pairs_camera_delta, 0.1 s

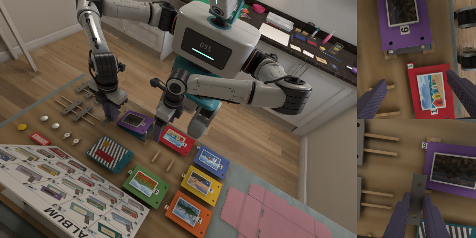R -276 -12 706, -24 58 78, 85 51 -12, 23. L -60 40 710, -24 58 78, 46 -64 62, 108. Camera 684, 23 -58 -78

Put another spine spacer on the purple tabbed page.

R: position x=+50 y=+7 z=+3 rotation rx=+0.0 ry=+0.3 rz=-0.2 grip=-23 | L: position x=+49 y=+26 z=+0 rotation rx=+0.3 ry=+0.5 rz=-0.4
